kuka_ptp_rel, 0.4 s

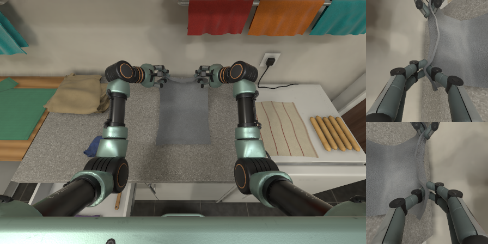R joints 29 -6 85 28 -72 -11, 695 -70 333, 61 54 -58, 69 0 72, 0, tips 0 -8 147, 12 6 148, -12 6 147. L joints 30 -5 85 31 -72 -12, 696 79 333, 60 -55 -58, -69 1 -72, 0, tips 0 6 146, 12 -7 148, -12 -8 147. Torso joints 840. Base. Head 0 56. Camera 124 0 829, 56 0 -83, 0 -100 0

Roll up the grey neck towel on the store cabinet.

R: PTP_REL {A1 -0.20, A2 -0.04, A3 0.45, A4 -0.06, A5 -0.17, A6 0.07}
L: PTP_REL {A1 -0.20, A2 -0.03, A3 0.45, A4 -0.05, A5 -0.16, A6 0.08}
L: GRIP(0.1)
